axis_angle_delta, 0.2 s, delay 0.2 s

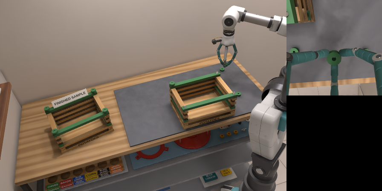R 463 -446 150, 0 0 -100, 38 -92 0, 23, tips 0 -18 199, 15 9 199, -16 10 199. Base. Camera -151 800 1144, 55 -50 -66, -74 -67 -11

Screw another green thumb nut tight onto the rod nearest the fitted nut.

position: -0.5 9.3 5.7; rotation: 0.00 0.00 1.00 26.7; gripper: 0.8; thumb: 0.0 1.1 -0.3; index: -1.5 -0.7 -0.5; middle: 1.5 -1.0 -0.6
base: 0.0 0.0 0.0
